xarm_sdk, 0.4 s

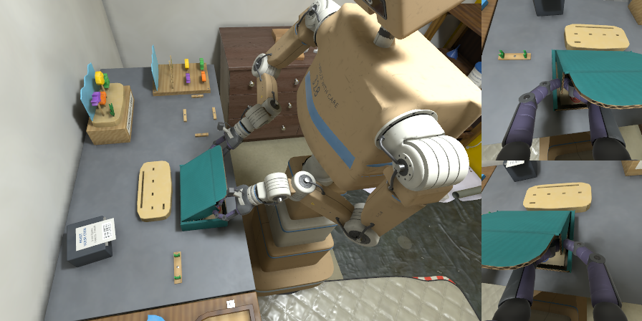R 401 -109 118, 73 16 -66, 6 -98 -16, 0, tips 0 -6 145, 0 8 145. L 404 111 119, 73 -13 -67, -5 -99 14, 0, tips 0 7 145, 0 -7 146. Base. Camera 442 512 926, -15 -58 -80, -98 16 7
right.set_servo_cartesian([401.2, -108.8, 118.3, -166.2, -46.9, -6.5])
right.set_gripper_position(0)
right.move_thumb(0.0, -6.2, 145.2)
right.move_index(0.0, 8.0, 145.5)
left.set_servo_cartesian([403.5, 111.5, 118.7, 168.6, -47.0, 5.3])
left.set_gripper_position(0)
left.move_thumb(0.0, 6.9, 145.3)
left.move_index(0.0, -7.2, 145.7)
base.move(0.0, 0.0, 0.0)

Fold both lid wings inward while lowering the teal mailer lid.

right.set_servo_cartesian([390.0, -109.9, 90.5, -164.3, -59.0, -7.6])
right.move_thumb(0.0, 4.1, 140.1)
right.move_index(0.0, -10.2, 137.1)
left.set_servo_cartesian([391.1, 110.7, 91.3, 165.4, -59.2, 6.4])
left.move_thumb(0.0, -3.6, 140.1)
left.move_index(0.0, 10.8, 136.8)
